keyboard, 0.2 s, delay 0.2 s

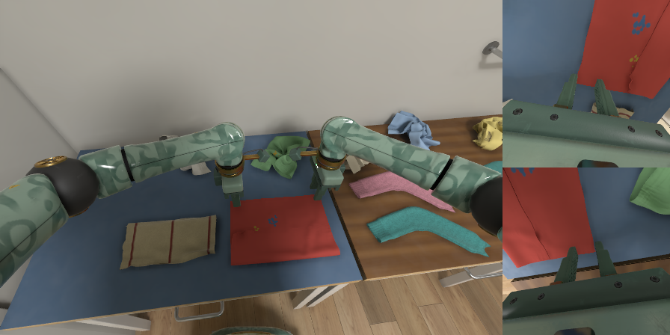R 187 564 355, -4 100 -9, -9 9 99, 30. L -43 563 333, 5 99 -9, 11 -9 -99, 30. Base. Head 0 52. Camera 1384, 0 79 62, 100 0 0

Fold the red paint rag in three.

R> a1 f3 w1 i1 L> f3 w1 i1 j1
